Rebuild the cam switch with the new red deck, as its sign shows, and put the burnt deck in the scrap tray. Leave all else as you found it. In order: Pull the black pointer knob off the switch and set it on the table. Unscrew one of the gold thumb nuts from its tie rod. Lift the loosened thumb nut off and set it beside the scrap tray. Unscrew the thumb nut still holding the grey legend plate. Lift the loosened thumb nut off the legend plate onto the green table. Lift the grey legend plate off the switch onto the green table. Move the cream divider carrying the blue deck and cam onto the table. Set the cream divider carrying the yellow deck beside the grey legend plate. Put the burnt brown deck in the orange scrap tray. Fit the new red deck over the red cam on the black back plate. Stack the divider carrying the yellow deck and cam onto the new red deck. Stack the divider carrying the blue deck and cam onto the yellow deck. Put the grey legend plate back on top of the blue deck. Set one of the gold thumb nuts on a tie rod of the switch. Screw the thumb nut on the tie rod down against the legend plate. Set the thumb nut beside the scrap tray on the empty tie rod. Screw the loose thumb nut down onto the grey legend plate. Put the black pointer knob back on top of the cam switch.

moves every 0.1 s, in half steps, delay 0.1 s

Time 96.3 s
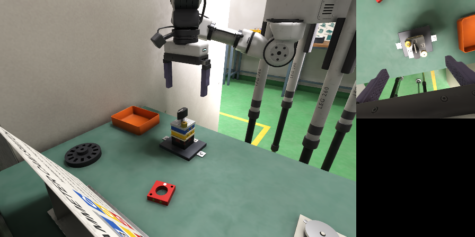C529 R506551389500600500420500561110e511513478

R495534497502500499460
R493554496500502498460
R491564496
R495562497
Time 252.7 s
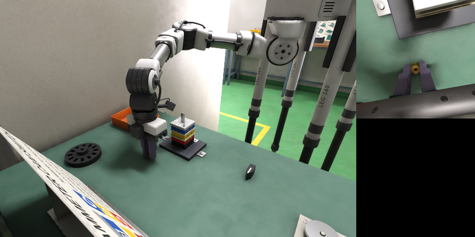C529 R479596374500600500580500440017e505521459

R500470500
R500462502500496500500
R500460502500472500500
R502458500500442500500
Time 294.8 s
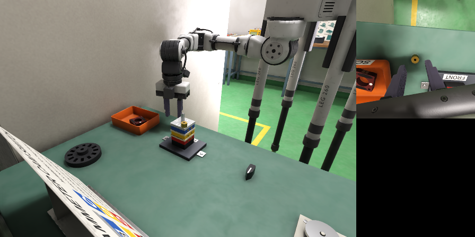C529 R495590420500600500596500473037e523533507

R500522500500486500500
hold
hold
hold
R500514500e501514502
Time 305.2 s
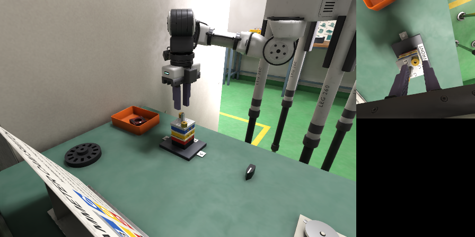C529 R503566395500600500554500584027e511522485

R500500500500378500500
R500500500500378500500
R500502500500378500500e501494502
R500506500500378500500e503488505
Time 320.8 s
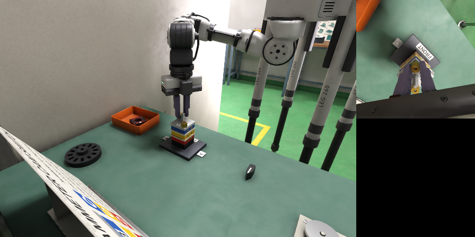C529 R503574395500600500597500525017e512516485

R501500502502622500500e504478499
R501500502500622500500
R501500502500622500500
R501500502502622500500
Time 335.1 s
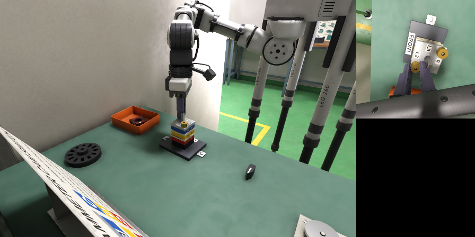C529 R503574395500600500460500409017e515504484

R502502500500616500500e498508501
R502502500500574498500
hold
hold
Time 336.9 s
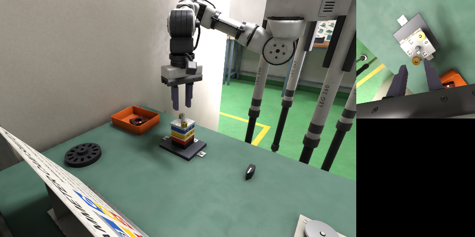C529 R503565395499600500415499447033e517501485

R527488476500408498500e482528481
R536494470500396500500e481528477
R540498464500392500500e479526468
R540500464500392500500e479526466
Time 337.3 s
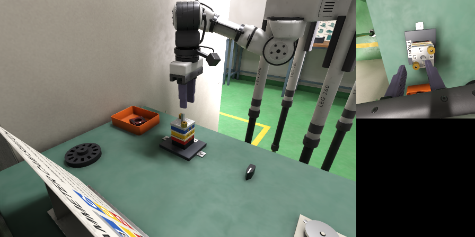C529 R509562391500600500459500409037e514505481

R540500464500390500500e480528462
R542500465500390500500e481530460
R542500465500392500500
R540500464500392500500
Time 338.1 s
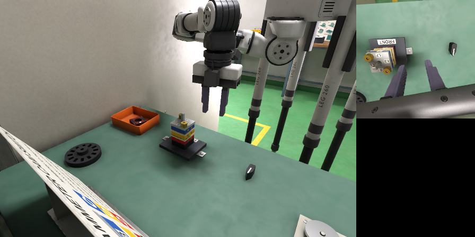C529 R527562375500600500596500472037e506517461

R542502465500392498500e495508452
R539504466500390498500e499496454
R537508466500390500500e499500454
R537514468500392500500
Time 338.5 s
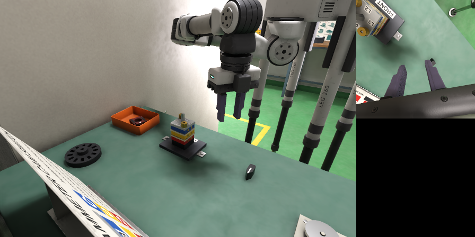C529 R536563367500600500587500550037e506517451

R534520469500392500500
R531526473500392498500
R529534474500392498500
R527546476498392500500
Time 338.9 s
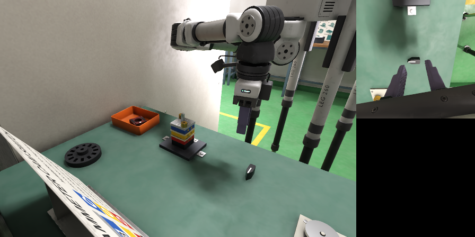C529 R542567362500600500534500594037e505522444

R524556479498390500500
R521566482500394500500
R515576487500400500500
R510572492500416500500e503548488
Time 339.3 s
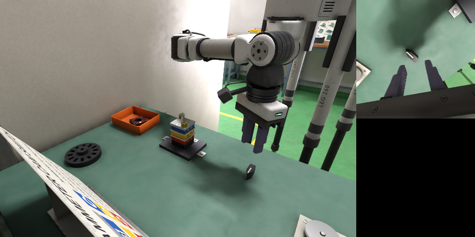C529 R548580357500600500449500586037e506533436

R505554497500442500500
R502532499500470500500
R500512500500488500500
R500502500
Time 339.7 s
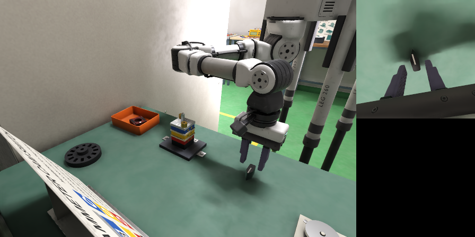C529 R549590356500600500421499562037e506538436

hold
hold
R500512500
R500524500
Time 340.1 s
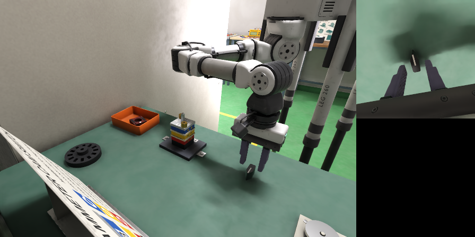C529 R549591356500600500421500561037e506538436

R500532500e499522504
R500532500e499524504
R500520500
R500506500
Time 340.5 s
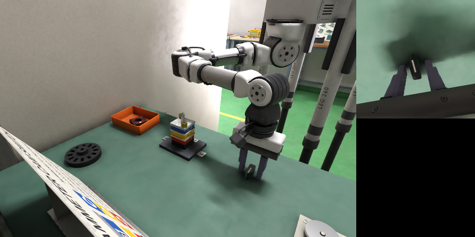C529 R549597356500600500421500562037e506542436

hold
hold
R500502500500500500464
hold
hold
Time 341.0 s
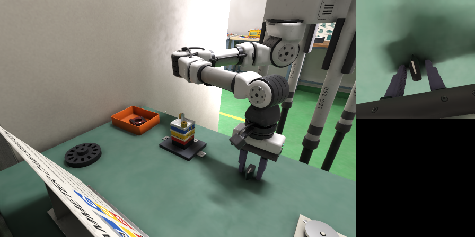C529 R549598356500600500421500562037e506542436

hold
hold
hold
R500498500
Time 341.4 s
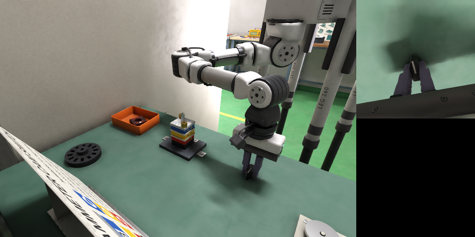C529 R549598356500600500421500562015e506542436

R500488500
R500474500
R500456500
R500438502
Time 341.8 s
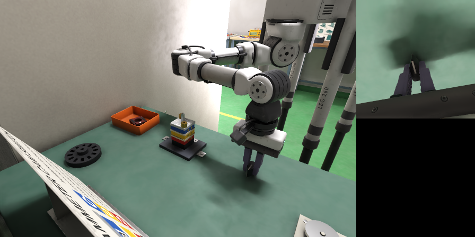C529 R549592356500600500421500562015e506539436

R495420505
R487410509
R472412520e496442532
R455420532e498434551
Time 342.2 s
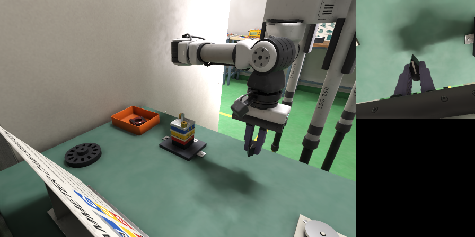C529 R547577358500600500421500561015e506532437

R440440543e498452567
R429462553e501462581
R420482557e505464590
R417492560e506484584
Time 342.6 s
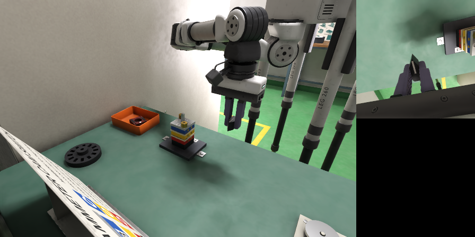C529 R534565367500600500421500562015e505521450

R419498561e507502582
R419502561500502500500
R419502561
R422500557500500500500
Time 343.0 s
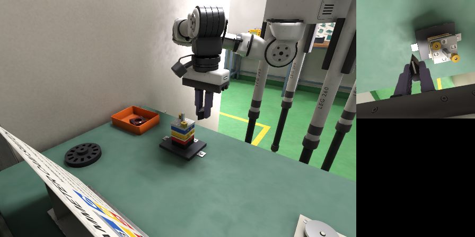C529 R516565380500600500422500562015e507520468

R440502545
R460504529
R480504514
hold
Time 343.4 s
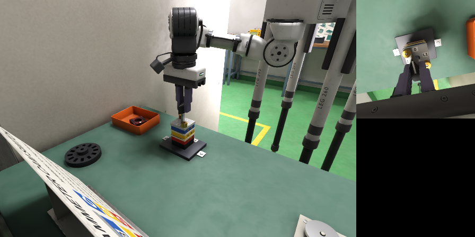C529 R504565388500600500421500562015e509522478

hold
hold
R500504500
R500508500
R500512500
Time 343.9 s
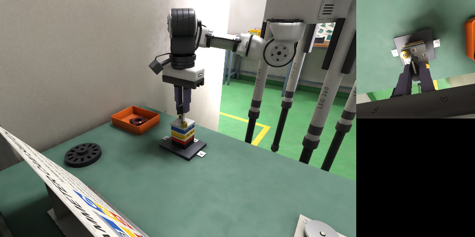C529 R504566388500600500421500562015e509523478

R500512498
R500510498
R500510500
hold
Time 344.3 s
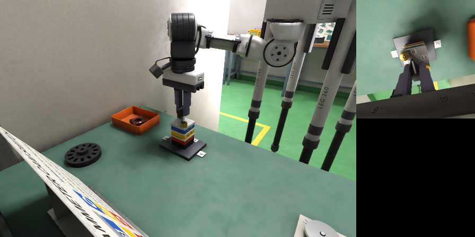C529 R504568388500600500421500562015e509524478

hold
hold
R500506500
R500512500
R502516500
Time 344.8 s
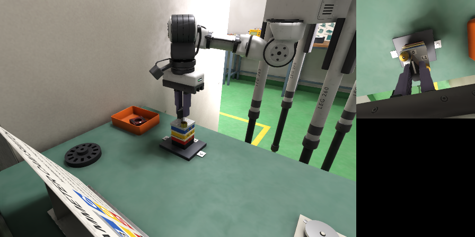C529 R504570388500600500421500562015e509524478

R502520500
R502524500
R500528500
R502530500
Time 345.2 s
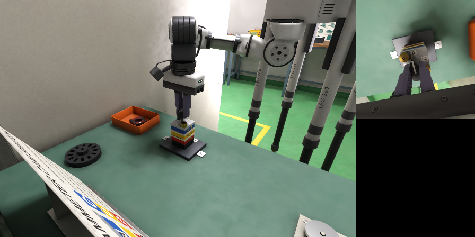C529 R504570388499600500421500562015e509525478

hold
hold
R502522500
R502512500
R502504500
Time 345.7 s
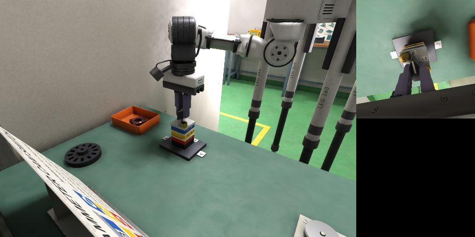C529 R504570388499600500421500562015e509524478

R502498500
R502496500
hold
hold
R502498500500500500529
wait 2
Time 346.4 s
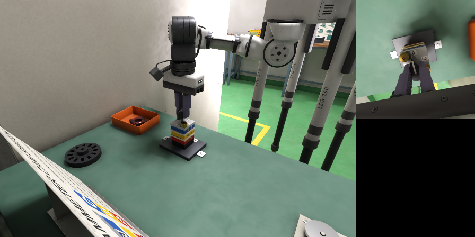C529 R504570388499600500421500562015e509524478

hold
R500486500
R498474500
R500458500
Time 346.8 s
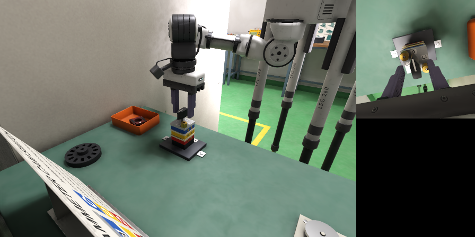C529 R504568388500600500421500562044e509524478

R501448502500500500536e506462499
R509442513e512454511
R520444528e517458525
R536460548e531450551
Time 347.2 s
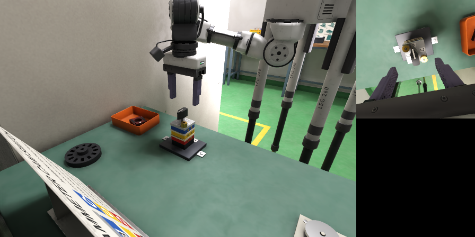C529 R506555391499600500421500562080e511514480

R547478559e536460562
R543488552e528482552
R529494534e517498533
R513498515e508500516
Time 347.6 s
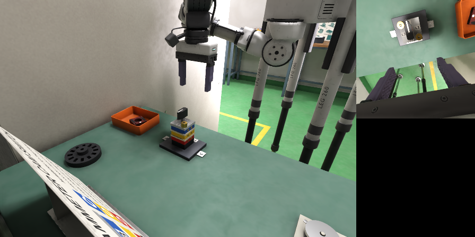C529 R514552401499600500421499562080e516509490

R503500505
R500500500
hold
hold
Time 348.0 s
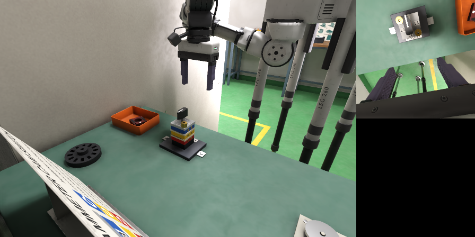C529 R515552402500600500421500562080e517509492

hold
hold
hold
hold
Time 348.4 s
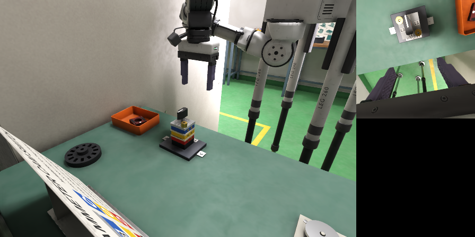C529 R515552402500600500421500562080e517509492

done
